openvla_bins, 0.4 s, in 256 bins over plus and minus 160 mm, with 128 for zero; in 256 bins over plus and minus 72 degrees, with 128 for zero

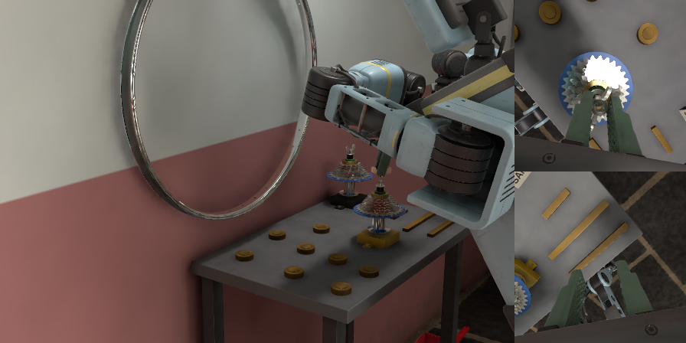R 491 -74 1804, 2 97 26, 93 -11 35, 36. L 297 -6 1666, -24 94 25, -6 -27 96, 17. Base. Camera 620, -1 -97 -26

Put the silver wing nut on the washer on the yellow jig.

128 128 128 128 128 128 82 127 137 130 127 128 127 16 128 128 128
